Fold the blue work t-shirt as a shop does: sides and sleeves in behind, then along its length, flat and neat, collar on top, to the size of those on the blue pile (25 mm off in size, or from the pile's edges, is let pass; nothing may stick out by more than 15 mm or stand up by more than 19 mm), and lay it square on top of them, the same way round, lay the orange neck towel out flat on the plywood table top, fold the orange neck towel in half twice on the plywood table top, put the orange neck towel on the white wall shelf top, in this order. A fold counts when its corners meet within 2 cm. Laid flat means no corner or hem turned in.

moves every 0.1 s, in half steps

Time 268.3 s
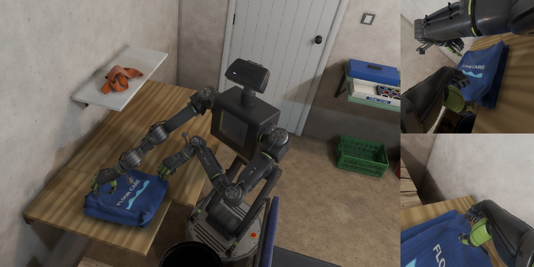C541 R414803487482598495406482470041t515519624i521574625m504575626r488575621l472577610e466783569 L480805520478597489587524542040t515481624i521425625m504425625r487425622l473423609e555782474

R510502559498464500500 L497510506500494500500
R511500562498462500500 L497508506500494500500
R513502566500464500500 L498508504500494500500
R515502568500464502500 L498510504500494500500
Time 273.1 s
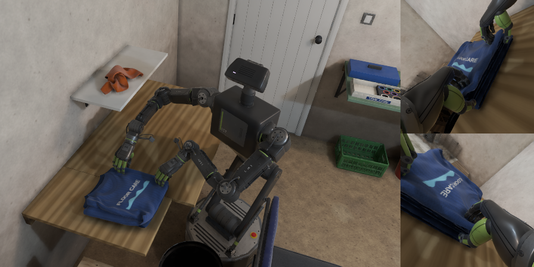C541 R426820539487597481468478408039t515520624i521574625m504574625r488574621l472576610e468774641 L476820524480597487580524555039t515480624i521426625m504426625r487426622l473423609e552786482

R501498494496500502500m500495500r500495500l500496500 L496498496497500506500i500505500m500504500r500506500l500504500
R501500494494500501500t500503500i500495500m500496500r500495500l501495500 L496500496497500506500t500497500i500505500m500504500r500506500l500504500
R501500494494500501500t500503500i500495500m500496500r500495500 L496500496495500506500t500497500i500505500m500504500r500506500l500504500
R501500492494498503500i500495500m500495500r500495500l500495500 L496500496495500506500i500505500m500504500r500506500l500504500
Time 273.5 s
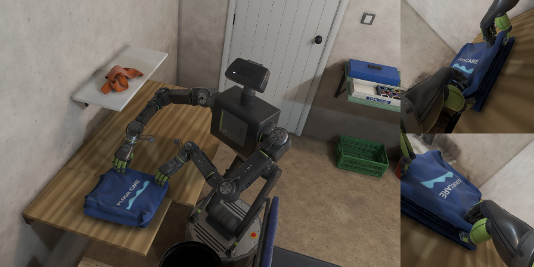C541 R426820537487596477468474409028t515525624i521567625m504568625r488567621l473570610e468775641 L475820523477596485579528554027t515475624i521433625m504432625r487434622l473428609e552786482

R501500494494498503500t500503500i500495500m500496500r500495500l500495500 L496500496495500506500t500497500i500505500m500504500r500506500l500505500
R501500494494500503500t500503500i500495500m500496500r500495500l500495500 L496500496495500508500t500497500i500505500m500504500r500506500l500505500
R501500494492500503500t500503500i500495500m500496500r500495500l500494500 L496498496495500508500t500497500i500505500m500504500r500506500l500505500
R501500494492500503500t500504500i500495500m500496500r500495500l500494500 L496500496495500508500t500496500i500505500m500504500r500506499l500505500e506514505
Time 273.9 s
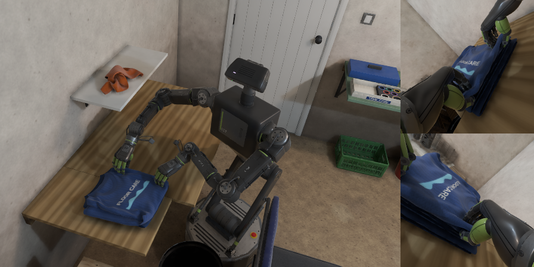C541 R425820536484595472469468410021t515526624i521561625m504563625r488561622l472564610e469776641 L473820522472594481578534553018t515472624i521439625m504437625r487441622l473434610e552786482

R501502494492500503500t499500500i500495500m500496500r500495500l500494500 L494500495495500508500t500496500i500505500m500504500r500506499l500505500
R499506492492500503500t500501500i500495500m500496500r500495500l500494500 L494502495497500508500t500496500i500505500m500504500r500506500l500506500e505514507
R499508490494500503500i500494500m500496501r500495500l500494500 L495500493497500506500t499496500i500505500m500504500r500505500l500506500
R499510490496498502500i500494500m500496501r500495500l500494500 L495502493t499496500i500505500m500504500r500505500l500506500
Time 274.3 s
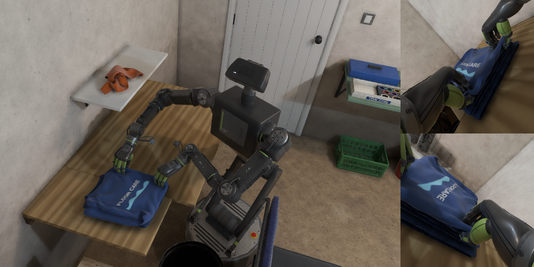C541 R425820535482593467470463412019t515523625i521556626m504558625r488555622l472556610e469777641 L472821521467592479576539552009t515467624i521445626m504442625r487448622l472441610e553789483

Ri500493500m500495500r500495500l500494500 L495502493t500495500i500506499m500504500r500505500l500506500
R499512494498500500500i500492498m500494499r500495500l500495499 L496502496t500495500i500506499m500504500l500506500
R501512494m500494499r500495500 L498502496t500493500i500506499m500504501l500506500
Rm500494500 Lt500492499m500504500
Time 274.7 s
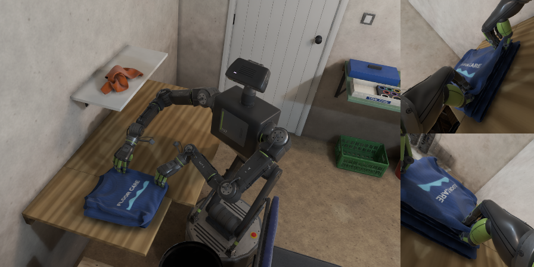C541 R425820534482592466471462412012t514523625i521547624m504552625r488549622l472549609e469777641 L471821520467592478576539552004t515466625i522448626m504446626r487452622l472448610e553789483

Rm500495500 Lt500497499m500505500
Rt502516497i500496498m500498498 Li499503499m500507499
Rt504534490i498488495m501494496
Rt506548479i497481489m501490493 Lt501476493i498511496m500505497
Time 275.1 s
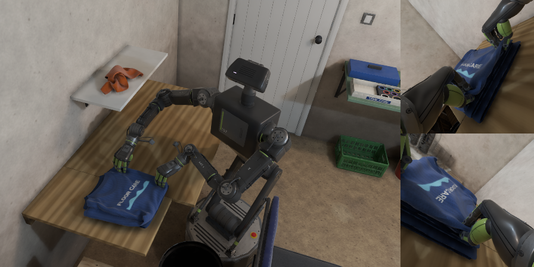C541 R425820534482592465471462412005t515527625i521544623m504549625r488547622l472549609e469778641 L471821520467592478576540552003t515468626i521450626m504449627r487452622l472451610e553789483

Rt506547476i496480488m501489493 Lt504460482i498519491m501509494
Rt506547476m500488494 Lt507450471i497526486m501512491
Rm501488494 Lt507451471
Rt506546476m501487494
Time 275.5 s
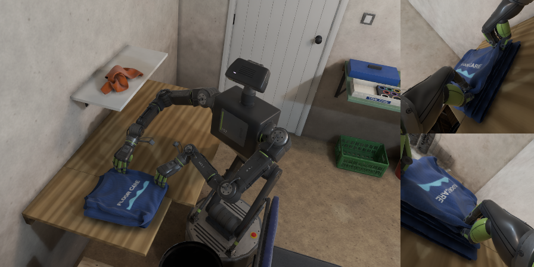C541 R424820534482592465471461413002t515530624i521546624m505549625r487548622l472549609e469778641 L471821520467592478576539552001t516464625i521449626m509448625r487452622l472451610e553789483

Rt506546475m500486493 Lm496513493
Lm496513493
Rt506547475
R502508498m501486492 L500500498
R502502498 L500496498
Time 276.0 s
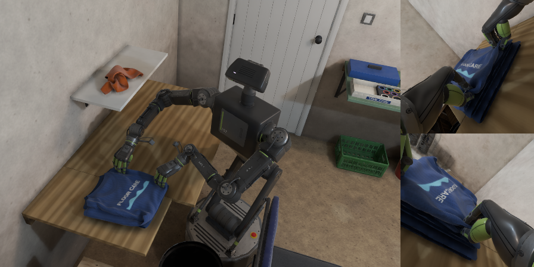C541 R424820534482592465471461413002t515531624i521547625m504548625r487548622l472549609e469778641 L471820520467592478576539552001t517464625i521449626m509448625r487452622l472451610e553789483

R504496500 L502490500
R504490502i496476486 L504484502
R503488506 L503482506
R505486511 L503486510
